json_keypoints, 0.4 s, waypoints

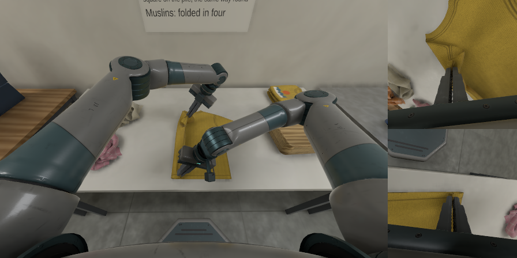R 364 54 28, 0 47 -88, 1 88 47, 5. L 675 22 77, 0 47 -88, -54 -74 -40, 3. Base. Head 0 49. Camera 134 -1 576, 66 0 -75, 0 -100 0
{"right": {"points": [364.3, -2.7, 134.3, 364.4, 42.9, 22.6, 364.6, 64.6, 34.2]}, "left": {"points": [675.1, -34.6, 182.6, 668.9, 13.1, 72.0, 681.6, 30.5, 81.3]}, "base": [0.0, 0.0, 0.000], "head": [-0.001, 0.850]}

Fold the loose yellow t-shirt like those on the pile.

{"right": {"points": [364.4, -3.2, 134.6, 364.4, 41.5, 22.4, 364.6, 65.1, 35.1]}, "left": {"points": [674.6, -56.5, 148.7, 669.7, -7.8, 38.6, 680.8, 7.3, 46.7]}, "base": [-0.1, 0.1, 0.000], "head": [-0.001, 0.848]}
